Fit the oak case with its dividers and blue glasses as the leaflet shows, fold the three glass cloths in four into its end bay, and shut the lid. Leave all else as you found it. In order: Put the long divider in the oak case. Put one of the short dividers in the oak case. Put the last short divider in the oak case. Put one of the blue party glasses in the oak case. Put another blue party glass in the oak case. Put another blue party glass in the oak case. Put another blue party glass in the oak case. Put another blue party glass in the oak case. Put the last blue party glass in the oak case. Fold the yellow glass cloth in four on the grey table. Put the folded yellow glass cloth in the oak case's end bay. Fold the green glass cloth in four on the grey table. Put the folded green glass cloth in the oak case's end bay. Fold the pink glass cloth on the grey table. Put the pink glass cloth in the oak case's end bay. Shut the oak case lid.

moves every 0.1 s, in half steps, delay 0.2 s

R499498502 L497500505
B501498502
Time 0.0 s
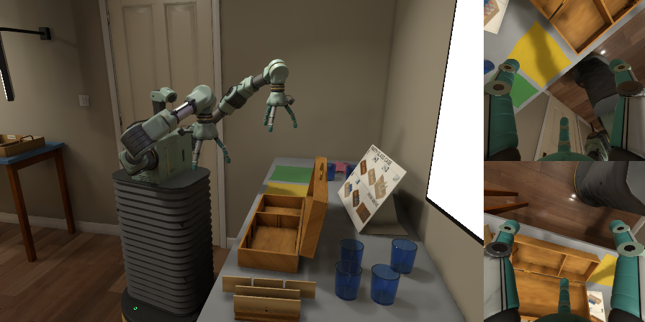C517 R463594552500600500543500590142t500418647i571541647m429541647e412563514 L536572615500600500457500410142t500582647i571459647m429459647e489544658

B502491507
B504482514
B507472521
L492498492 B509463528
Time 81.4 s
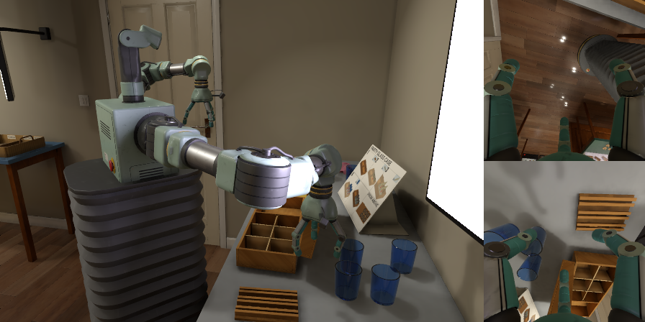C517 R549623446500600500423499564096t500444647i548528646m451528647e507553391 L453567619500600500553500415142t500582647i571459647m429459647e385517637

R563514511499548498500e542500540
R563514511499548498500e541500542
R560516512500546500500e542506546
R556520515500544500500
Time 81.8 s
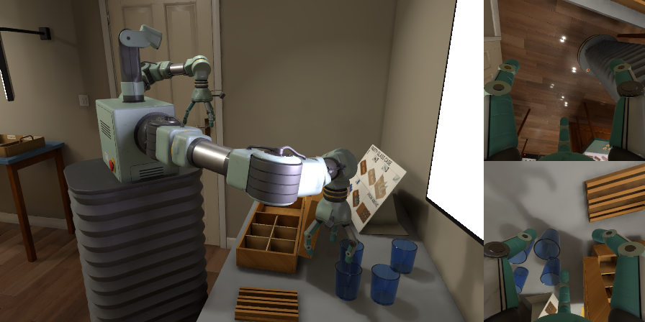C517 R560626448500600500442500582096t500444647i548528646m451528647e513553396 L453567619500600500553500415142t500582647i571459647m429459647e385517637

R552526523499538498500
R547532528499532498500
R540534532499524498500
R532532533500518500500
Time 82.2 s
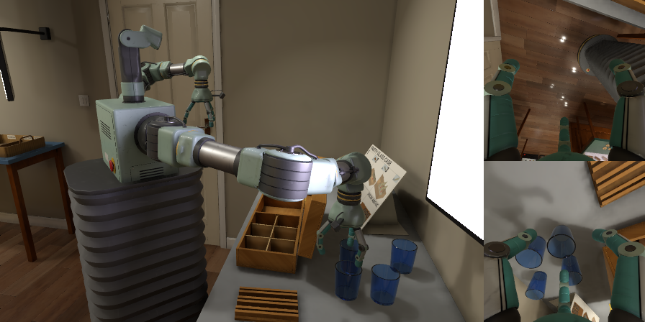C517 R569630451500600500462500592096t500444647i548528646m451528647e519555403 L453567619500600500553500415142t500582647i571459647m429459647e385517637

R522526527500512500500
R514518519
R507510510499504498500
hold
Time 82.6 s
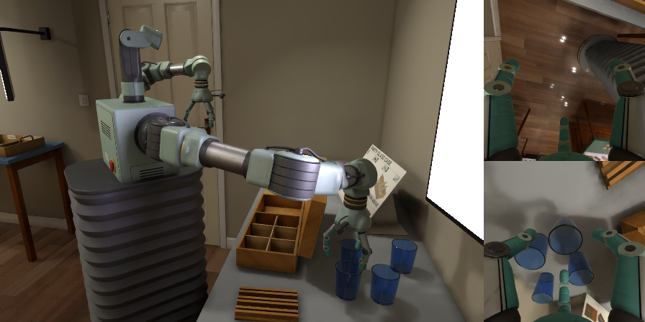C517 R573634455499600500469500595096t500444647i548528646m451528647e523557408 L453568619500600500553500415142t500582647i571459647m429459647e385517637

hold
hold
hold
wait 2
R496496501
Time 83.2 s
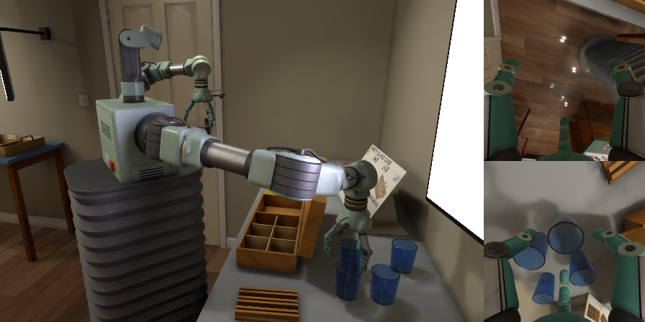C517 R574636456500600500470500596096t500444647i548528646m451528647e524558410 L453567619500600500553500415142t500582647i571459647m429459647e385517637

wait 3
R498498501
R498504501
R496512501
R496520501
R496528501
R496534501
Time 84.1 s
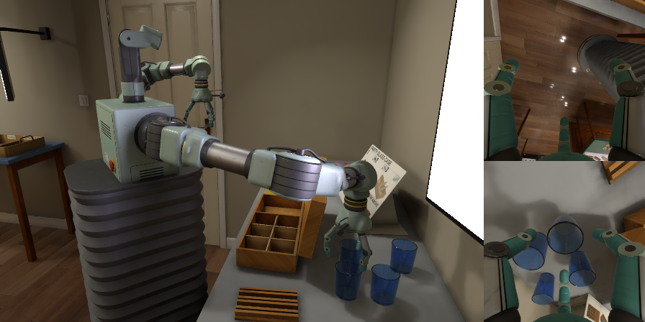C517 R574637457500600500470500596096t500444647i548528646m451528647e524559410 L453567619500600500553500415142t500582647i571459647m429459647e385517637

R496538501
R496538501
R496536501
R497530503
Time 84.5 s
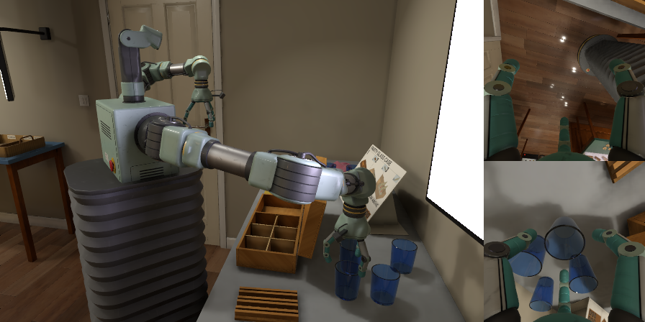C517 R574642457500600500470500596096t500444647i548528646m451528647e524561411 L453567619500600500553500415142t500582647i571459647m429459647e385517637

R494522502
R496514501
hold
hold
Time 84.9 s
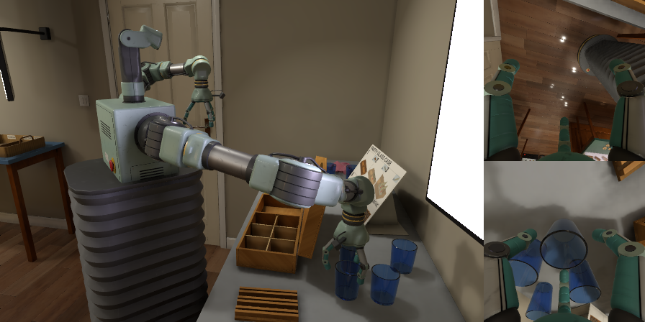C517 R573647457500600500470500596096t500444647i548528646m451528647e525563412 L453567619500600500553500415142t500582647i571459647m429459647e385517637

hold
hold
Rt500508499i493495500m507496499
Rt500512499i489494500m510495499
Rt500511500i489494500m510494500
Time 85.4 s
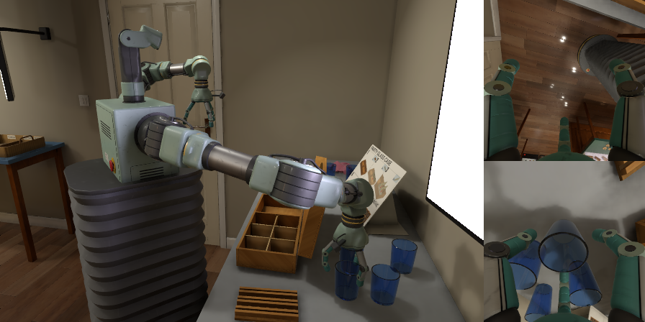C517 R573648457500600500471500596096t500444647i548528646m451528647e525564412 L453567619500600500553500415142t500582647i571459647m429459647e385517637

Rt500511500i490494500m511494500
Rt500501500i498498500m503498500
Rt500504499i495497499m505497499
Rt500511497i486492496m514492496
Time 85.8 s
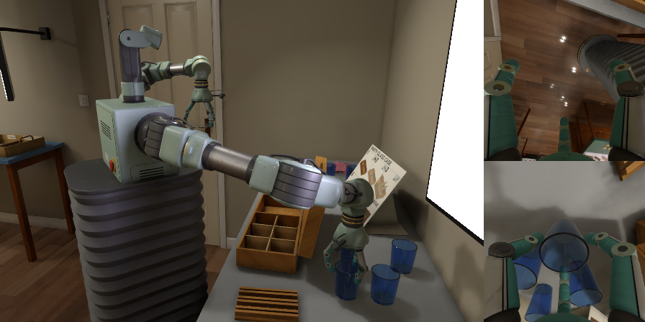C517 R573648457500600500470500596070t500456646i536521646m463521646e525564412 L453567619500600500553500415142t500582647i571459647m429459647e385517637

Rt500520495i476486492m523487492
Rm523487492
R498496501m523487493
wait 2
R498492501
R498488501
R498480501
R496470499
R493458496
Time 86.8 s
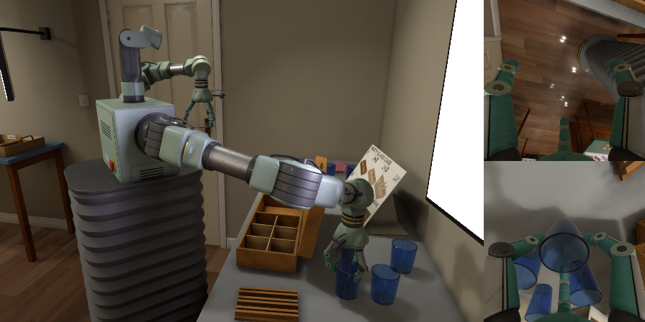C517 R573648457500600500470500596068t500457646i536520646m464521646e525563412 L453567619500600500553500415142t500582647i571459647m429459647e385517637

R485446492
R474432482
R459422474
R443420468
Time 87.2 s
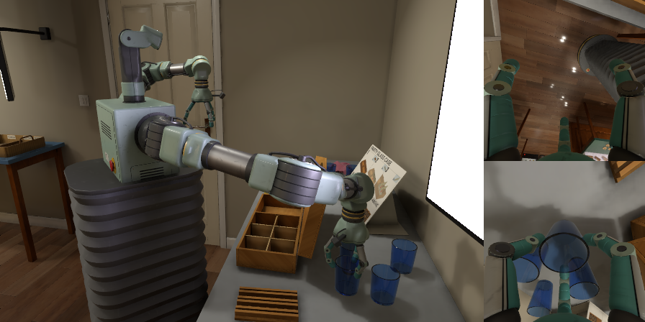C517 R573642456500600500470500596068t500457646i536520646m464521646e523560409 L453567619500600500553500415142t500582647i571459647m429459647e385517637

R425426469
R407440474i477488493m522486494
R395454482501500502500
R385468491
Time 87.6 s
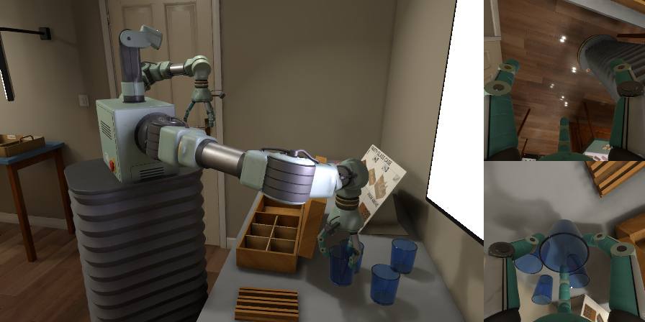C517 R566632452500600500471500596068t500457646i536520646m464521646e518557402 L453567619500600500553500415142t500582647i571459647m429459647e385517637

R382478500
R382486517
R389490533
R397492556
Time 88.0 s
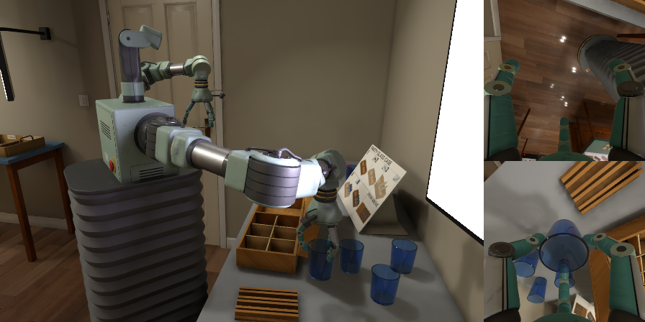C517 R547626451500600500471500596068t500457646i535521646m463520646e508554391 L453567619500600500553500415142t500582647i571459647m429459647e385517637

R406492572
R416494584e548508547
R426496590e559510562
R445496590e565512575
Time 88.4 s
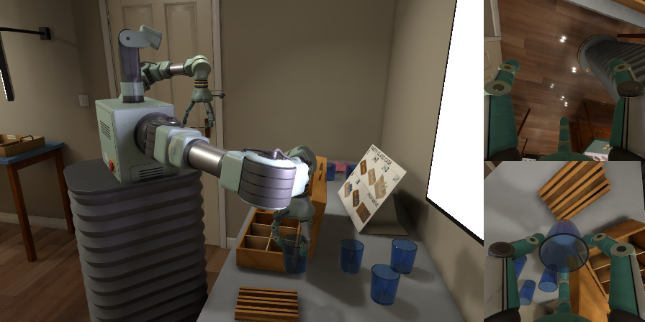C517 R533625457500600500471500596068t500457646i535521646m463520646e509554392 L453567619500600500553500415142t500582647i571459647m429459647e385517637

R465496589e566510579
R490496588i479486493m523487492
R510496588
R523496587
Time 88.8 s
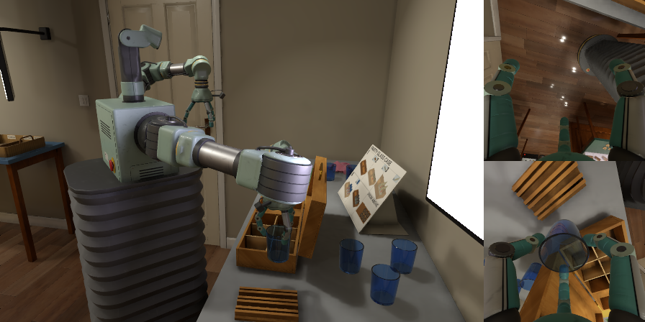C517 R523625472500600500471500596068t500457646i535521646m463520646e518556402 L453567619500600500553500415142t500582647i571459647m429459647e385516637

R526496586
R525500580
R522506569
R516512549
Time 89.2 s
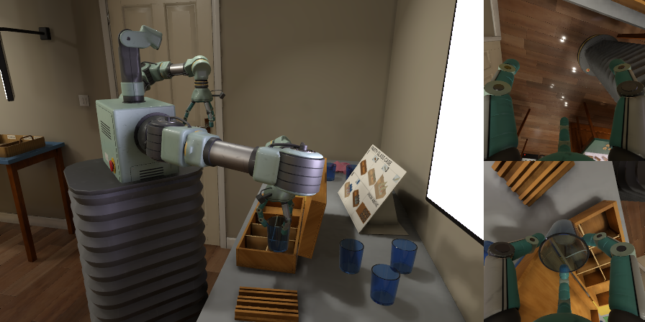C517 R526625485499600500471500596068t500457646i535520646m464521646e527558416 L453568619500600500553500415142t500582647i571459647m429459647e385517637

R511518532
R504516515
R502514506
hold
